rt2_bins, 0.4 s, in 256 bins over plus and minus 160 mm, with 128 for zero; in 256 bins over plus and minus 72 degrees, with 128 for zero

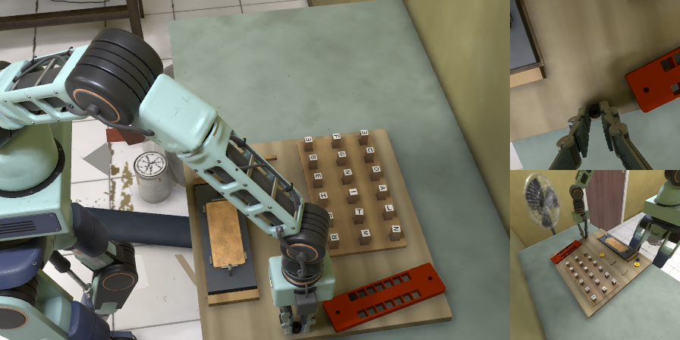R 472 -285 45, 0 0 -100, 100 0 0, 17. Base. Camera 324 -823 1162, 9 62 -78, 99 -15 0

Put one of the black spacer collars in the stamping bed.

0 127 130 149 128 128 128 255 128 128 128
